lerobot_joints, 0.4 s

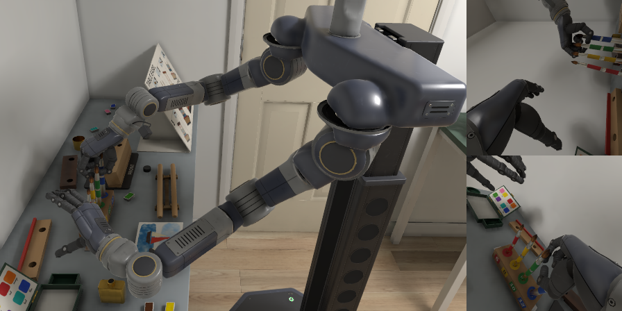R joints 47 57 -81 91 45 -50 20, 591 -128 133, 17 12 -98, 90 38 20, 0, tips 17 37 103, 21 57 106, 7 44 65, -10 42 58, -21 40 53. L joints -40 39 81 77 62 -79 -135, 632 102 180, 88 -32 -35, -3 69 -72, 96, tips 15 12 123, 21 -106 124, 4 -106 125, -13 -107 122, -28 -104 102. Torso joints 606. Base. Camera 410 777 788, -17 -82 -54, -98 16 7
{"right_j1.pos": 47.1, "right_j2.pos": 57.4, "right_j3.pos": -81.1, "right_j4.pos": 90.5, "right_j5.pos": 44.8, "right_j6.pos": -50.3, "right_j7.pos": 19.9, "right_grip.pos": 0, "right_thumb_x.pos": 17.5, "right_thumb_y.pos": 36.6, "right_thumb_z.pos": 103.5, "right_index_x.pos": 20.9, "right_index_y.pos": 56.6, "right_index_z.pos": 106.1, "right_middle_x.pos": 6.6, "right_middle_y.pos": 43.6, "right_middle_z.pos": 65.4, "right_ring_x.pos": -9.9, "right_ring_y.pos": 42.4, "right_ring_z.pos": 57.8, "right_little_x.pos": -21.2, "right_little_y.pos": 39.9, "right_little_z.pos": 52.5, "left_j1.pos": -39.9, "left_j2.pos": 38.9, "left_j3.pos": 81.2, "left_j4.pos": 76.6, "left_j5.pos": 61.9, "left_j6.pos": -78.7, "left_j7.pos": -134.8, "left_grip.pos": 100, "left_thumb_x.pos": 15.0, "left_thumb_y.pos": 12.0, "left_thumb_z.pos": 123.1, "left_index_x.pos": 21.1, "left_index_y.pos": -105.7, "left_index_z.pos": 124.2, "left_middle_x.pos": 4.0, "left_middle_y.pos": -106.2, "left_middle_z.pos": 125.3, "left_ring_x.pos": -12.5, "left_ring_y.pos": -106.9, "left_ring_z.pos": 121.5, "left_little_x.pos": -28.1, "left_little_y.pos": -104.4, "left_little_z.pos": 102.2, "t1.pos": 605.8, "forward.pos": 0.0, "left.pos": 0.0, "turn_left.pos": 0.0}

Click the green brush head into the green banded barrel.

{"right_j1.pos": 47.0, "right_j2.pos": 57.7, "right_j3.pos": -80.8, "right_j4.pos": 90.9, "right_j5.pos": 44.9, "right_j6.pos": -50.8, "right_j7.pos": 20.1, "right_grip.pos": 16, "right_thumb_x.pos": 17.0, "right_thumb_y.pos": 26.4, "right_thumb_z.pos": 105.9, "right_index_x.pos": 18.0, "right_index_y.pos": 67.8, "right_index_z.pos": 108.1, "right_middle_x.pos": 6.6, "right_middle_y.pos": 43.9, "right_middle_z.pos": 73.8, "right_ring_x.pos": -9.9, "right_ring_y.pos": 41.0, "right_ring_z.pos": 63.4, "right_little_x.pos": -21.6, "right_little_y.pos": 39.4, "right_little_z.pos": 58.2, "left_j1.pos": -39.8, "left_j2.pos": 38.9, "left_j3.pos": 81.1, "left_j4.pos": 76.5, "left_j5.pos": 61.9, "left_j6.pos": -78.7, "left_j7.pos": -134.8, "left_grip.pos": 100, "left_thumb_x.pos": 15.0, "left_thumb_y.pos": 12.0, "left_thumb_z.pos": 123.1, "left_index_x.pos": 21.1, "left_index_y.pos": -105.6, "left_index_z.pos": 124.2, "left_middle_x.pos": 4.0, "left_middle_y.pos": -106.2, "left_middle_z.pos": 125.3, "left_ring_x.pos": -12.6, "left_ring_y.pos": -106.9, "left_ring_z.pos": 121.5, "left_little_x.pos": -28.2, "left_little_y.pos": -104.4, "left_little_z.pos": 102.2, "t1.pos": 605.8, "forward.pos": 0.0, "left.pos": 0.0, "turn_left.pos": 0.0}
